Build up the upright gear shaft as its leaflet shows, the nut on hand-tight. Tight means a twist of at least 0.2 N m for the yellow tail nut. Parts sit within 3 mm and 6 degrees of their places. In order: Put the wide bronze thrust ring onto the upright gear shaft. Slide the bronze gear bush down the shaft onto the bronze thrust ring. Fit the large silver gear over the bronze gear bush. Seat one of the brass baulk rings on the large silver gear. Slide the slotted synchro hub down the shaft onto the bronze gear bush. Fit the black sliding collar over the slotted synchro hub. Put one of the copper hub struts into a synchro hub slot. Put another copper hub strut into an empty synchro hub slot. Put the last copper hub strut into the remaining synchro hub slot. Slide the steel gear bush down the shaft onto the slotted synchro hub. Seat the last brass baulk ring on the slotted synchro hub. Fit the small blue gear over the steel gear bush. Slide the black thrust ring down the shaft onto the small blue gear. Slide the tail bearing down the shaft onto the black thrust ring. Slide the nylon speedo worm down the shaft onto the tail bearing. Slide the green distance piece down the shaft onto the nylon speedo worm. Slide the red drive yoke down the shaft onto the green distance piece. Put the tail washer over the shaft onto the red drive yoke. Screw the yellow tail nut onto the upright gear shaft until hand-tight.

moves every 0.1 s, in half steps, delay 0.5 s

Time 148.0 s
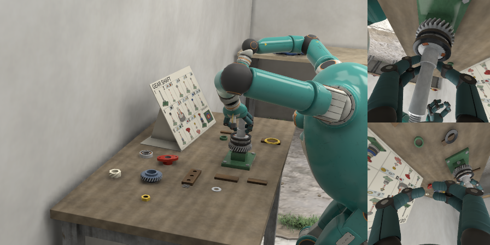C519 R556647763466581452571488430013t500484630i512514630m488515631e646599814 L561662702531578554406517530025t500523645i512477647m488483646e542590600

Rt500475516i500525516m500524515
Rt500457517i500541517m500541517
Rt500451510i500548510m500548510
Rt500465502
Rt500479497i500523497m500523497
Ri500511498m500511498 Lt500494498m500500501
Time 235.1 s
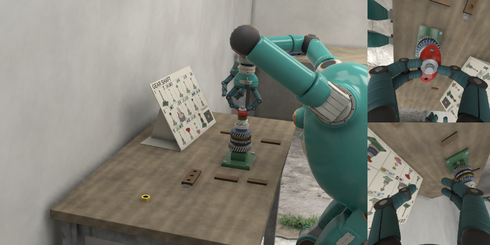C519 R556647763467581452571488430050t500466645i512533646m488534647e646598814 L562644701498600502401497512026t500524629i512481630m488481631e550566629

Lt500504500i500496500m500496500
Lt500504500i500495500m500495500
Lt500502500i500495500m500495500
Li500496501m500495501
Li500496501
Li500499501
L500496500
L500476500i500501500
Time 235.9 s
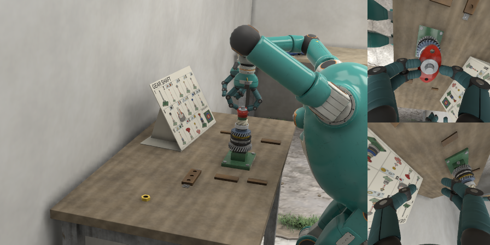C519 R556647763467581452571488430050t500466645i512533646m488534647e646599814 L562644701498600502401498512033t500528629i512477630m488478630e550567629

L501454502i500500499m500498500
L501444502m500499500
L500448500t500499500i500499500
L500468500m500501500
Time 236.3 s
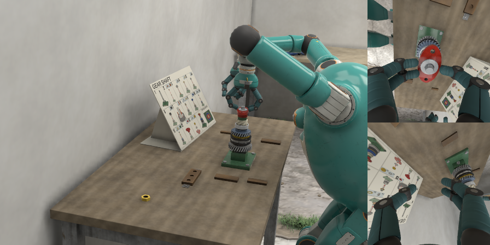C519 R556647763467581452571488430050t500466645i512533646m488534647e646598814 L562644701498600502401498512036t500528629i512474631m488475630e550567629

hold
hold
hold
hold
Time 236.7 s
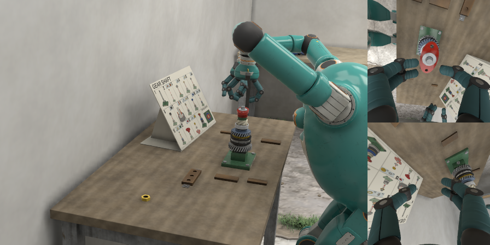C519 R556647763467581452571488430050t500466645i512533646m488534647e646598814 L562634701498600502401497512037t500528629i512474630m488473631e552564627

hold
Lt500505506i500495505m500494505
Lt500518514i500480514m500480514
Lt500536517i500463516m500463516
Lt500536511i500459510m500459510
Lt500531503
Li500486499m500486499
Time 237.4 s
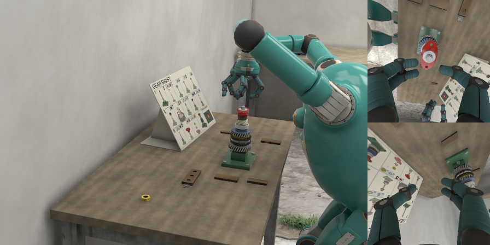C519 R556647763467581452571488430050t500466645i512533646m488534647e646598814 L562632701498600502401497512036t500527629i512474631m488474631e552562627

hold
Lt500502499
L497500497t500496499i500505500m500505500
L485504486500498500500t500488499i500513500m500512500
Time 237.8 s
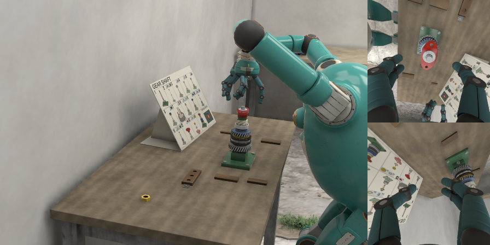C519 R556647763467581452571488430050t500466645i512533646m488534647e646598814 L562632702498600502401497512112t500563647i512434647m488434648e552562627

L470510471500496500500t500488500m500512500
L454514453500496500500t500489500i500511500m500511500
L442518440500494500500t500493500i500512500m500511500
L437520436500492500500t500494500i500512500m500511500e495516437
L436520434499492498500t500495500i500512500m500511500
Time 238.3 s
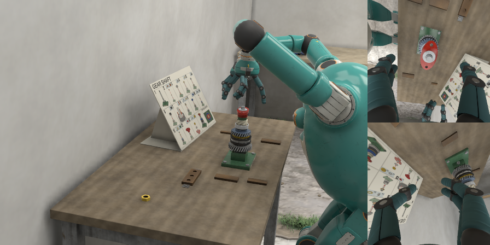C519 R556647763467581452571488430050t500466645i512533646m488534647e646598814 L561632701498600502401497512126t500574646i512427647m488427647e552563627

L437520436499492498500t500494500i500512500m500511500
L436524434498492501500t500493500i500512500m500511500
L435524432498492501500t500492500i500512500m500511500
L436524434498492501500t500491500i500512500m500512500
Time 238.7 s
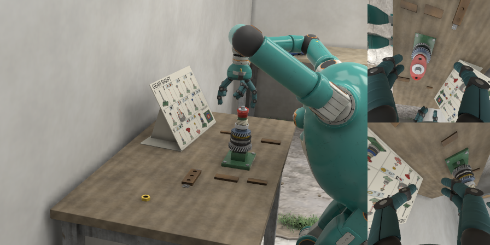C519 R556647763467581452571488430050t500466645i512533646m488534647e646598814 L552635692498600502400497508100t500560646i512442647m488442647e550566616

L437526436500492500500t500491500i500510500m500512500
L437530436500492500500t500491500i500505500m500505500e505520463
L437532436500492500500t500491500i500504500m500505500
L437532437500492500500t500489500
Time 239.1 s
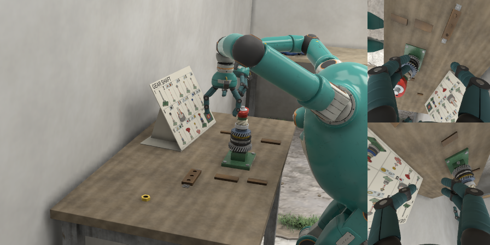C519 R556647763467581452571488430050t500466645i512533646m488534647e646598814 L538639677498600502400498502080t500553646i512457647m488455647e550571603

L437536437498492501500t500499499i500503499m500503499
L439538437498492501500t500496499i500505499m500506499
L440538439500492500500t500499500i500501500m500501500
L440540439500492500500t500494500i500502500m500502500
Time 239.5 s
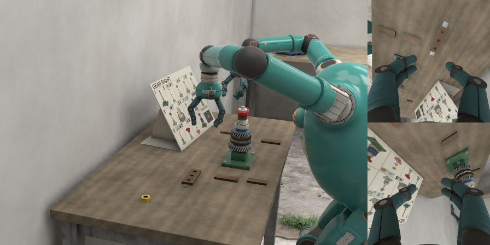C519 R556647763467581452571488430050t500466645i512533646m488534647e646598814 L523646663499600501400499496058t500543646i512468647m488468647e551577592

L440542441500492500500t500497500i500498500m500498500
L440544441500492500500i500499500m500501500e493522498
L442546440500492500500t500498500i500498500m500498500e492518502
L442546440498494501500t500499500m500499500e488522508
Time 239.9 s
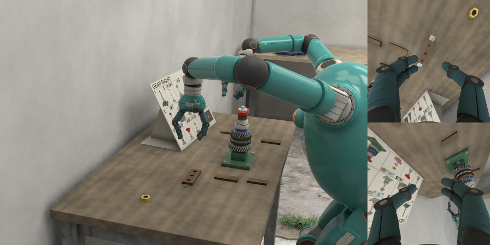C519 R556647763467581452571488430050t500466645i512533646m488534647e646598814 L509653649499600500400499490048t500536645i512472646m488471646e551582587

L440546441498494501500e484534509
L443548442500492500500e483536512
L446548445500492500500
L450548450501494502500
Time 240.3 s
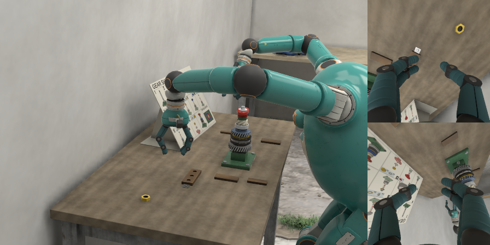C519 R556647763467581452571488430050t500466645i512533646m488534647e646598814 L496663635500600501401500484043t500532645i512472646m488472646e550588585

L467550468
L485544486498498501500
L495526497
hold
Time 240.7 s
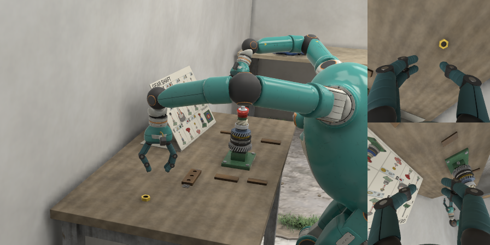C519 R556647763467581452571488430050t500466645i512533646m488534647e646599814 L483673622501600500402501479043t500531645i512471646m488471646e546595587

hold
hold
L501518498
L501536498502502501500t500496500i500502500m500503500
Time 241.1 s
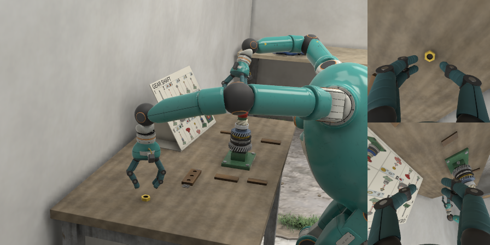C519 R556647763467581452571488430050t500466645i512533646m488534647e646599814 L476684614501600500403501476043t500531645i512471646m488471646e543603590

L499542498t500497500m500502500
L499536498t500496500i500503500m500503500
L500522500t500499500i500501500m500501500
hold
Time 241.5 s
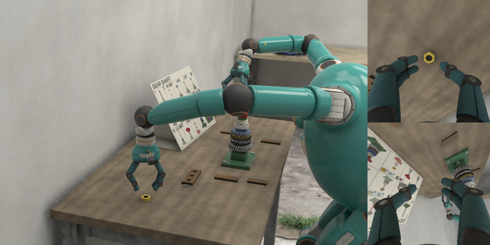C519 R556647763467581452571488430050t500466645i512533646m488534647e646599814 L476685614500600500403500475043t500531645i512471646m488471646e543603591

Lt500501500
Lt500497500i500503500m500504500
Lt500490500i500510500m500510500
Lt500496500i500503500m500503500
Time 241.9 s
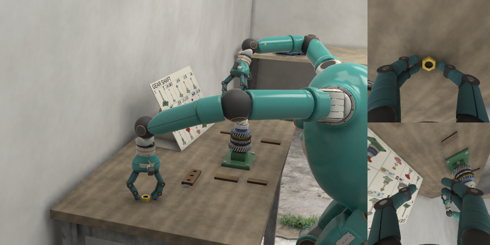C519 R556647763467581452571488430050t500466645i512533646m488534647e646599814 L476693614500600501403500476037t500527645i512473646m488473646e542607591

Lt500490497i500507498m500506498
Lt500487495i500509497m500510497
Lt500487496
Lt500490497
Li500508498
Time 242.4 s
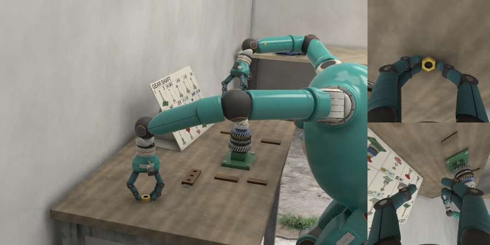C519 R556647763467581452571488430050t500466645i512533646m488534647e646599814 L475693614499600501403499476028t500523645i512478646m488478646e542608591

hold
L500498500
L500480500
L506458505500498500500
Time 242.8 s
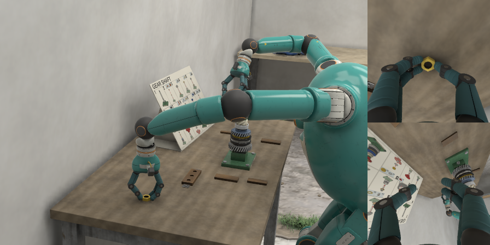C519 R556647763467581452571488430050t500466645i512533646m488534647e646599814 L476693614500600501403500476021t500519644i512481645m488481646e542608591

L524442524500494500500
L542436544498490501500
L557440558498486499500
L564450566499484498500
L567454570500484500500e517456493
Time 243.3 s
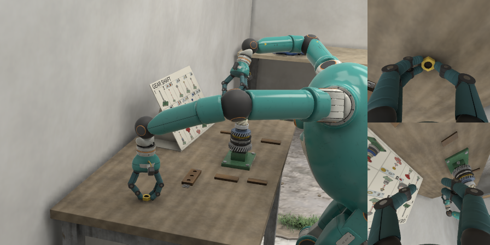C519 R556647763467581452571488430050t500466645i512533646m488534647e646599814 L476692614500600501403500476021t500519644i512481645m488481646e542607591

L566454568500484500500e514458498
L567452570501484498500e510462505
L568456567499484498500e507470508
L566452568500484500500e507468510
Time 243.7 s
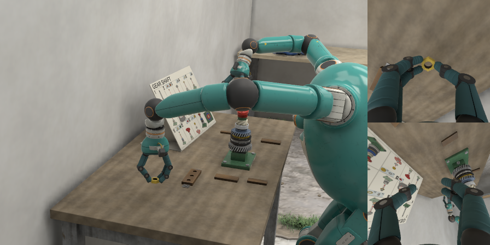C519 R556647763467581452571488430050t500466645i512533646m488534647e646599814 L484679622499600500405499469021t500519644i512481645m488481646e546597587

L567450570500482500500
L567452570499482498500
L567454570501484498500
L566454568501484498500
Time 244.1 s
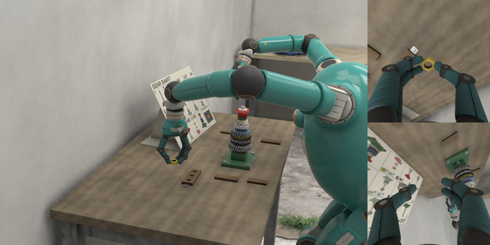C519 R556647763467581452571488430050t500466645i512533646m488534647e646598814 L499668638499600500409500458021t500519644i512481645m488481646e549588586

L565452570500484500500
L565452568500484500500
L567452570499484498500e504460549
L567454570499482498500
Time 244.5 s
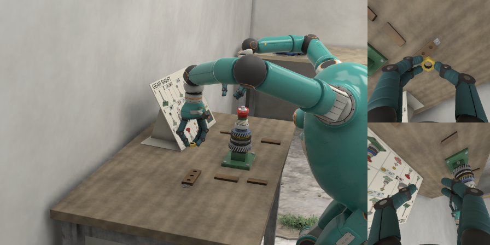C519 R556647763467581452571488431050t500466645i512533646m488534647e646598814 L514658653499600500415499447021t500519644i512481645m488481646e550581590

L567454570500484500500
L567452570500484500500
L567456570500484500500
L570470571502486499500
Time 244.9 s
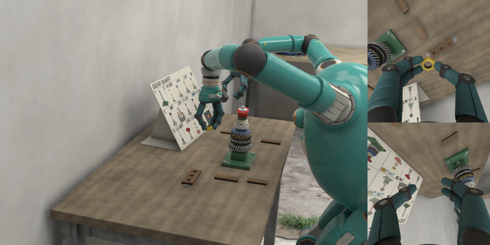C519 R556647763467581452571488430050t500466645i512533646m488534647e646599814 L529647668499600500422499437021t500519644i512481645m488481646e550574598

L570484571502490499500e517470570
L557498558
L540508542500498500500
L520510523
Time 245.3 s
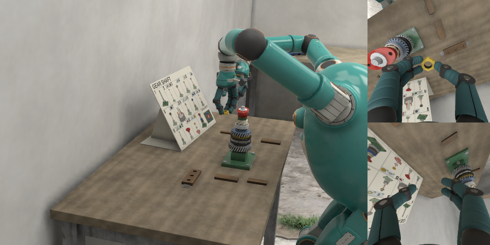C519 R556647763467581452571488430050t500466645i512533646m488534647e646599814 L544637684500600499431499428021t500519644i512481645m488481646e552565610

hold
L500500500
hold
hold
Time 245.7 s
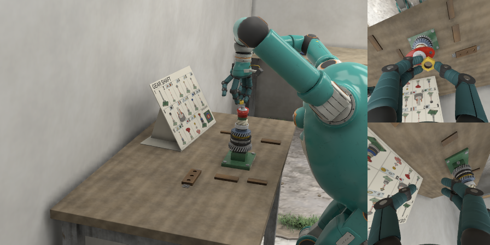C519 R556647763467581452571488430050t500466645i512533646m488534647e646598814 L559633698500600500437500423021t500519644i512481645m488481646e555559625

L499506498504500499500
L501512498508500498500
L499514498506500500500
L500512500504504501500
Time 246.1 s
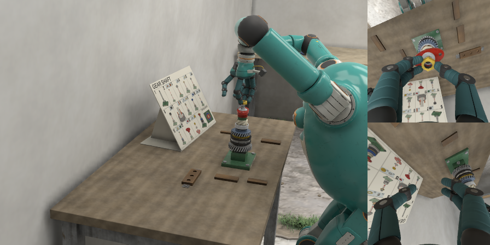C519 R556647763467581452571488430050t500466645i512533646m488534647e646598814 L561634701500600500437500422021t500519644i512481645m488481646e555559628

L501508502502516499500
L500502500500536500500
L500502500500568500500
L498502501499596498500
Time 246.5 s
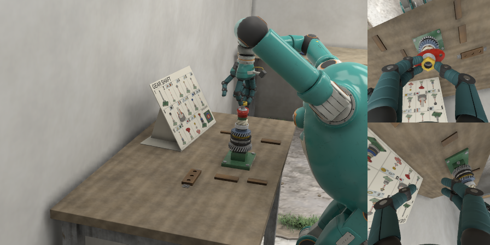C519 R556647763467581452571488430050t500466645i512533646m488534647e646598814 L561635701501600503437502422021t500519644i512481645m488481646e554560627

L499502502499606498500
L501502502500608500500e483528505
L501502502500610500500
L501502502499610498500
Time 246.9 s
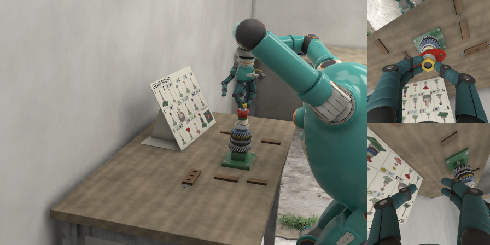C519 R556647763467581452571488430050t500466645i512533646m488534647e646598814 L561637701501600504427504432020t500519644i512482645m488481646e553562626

L501502502499610498500
L502502501501610498500e489522512
L502502501502610499500
L502502501500610500500t500491497i500506498m500510496
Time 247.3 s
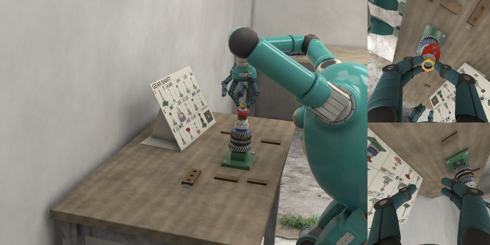C519 R556647763467581452571488430050t500466645i512533646m488534647e646599814 L561637701503600502400503501020t500519644i512482645m488481646e548568626

L502502501499610498500
L504502501499608498500
L504502501500610500500e493520511
L504502499500612500500
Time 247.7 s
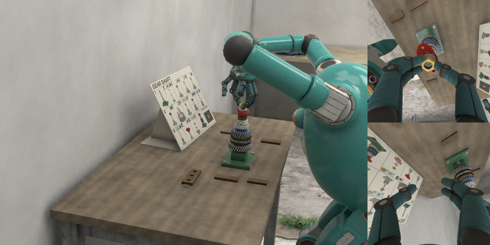C519 R556647763467581452571488430050t500466645i512533646m488534647e646598814 L561637702504600499434504575020t500519644i512482645m488481646e545575628

L504502499499610498500
L504502499499610498500e492520502
L503502497500610500500
L503502497500610500500
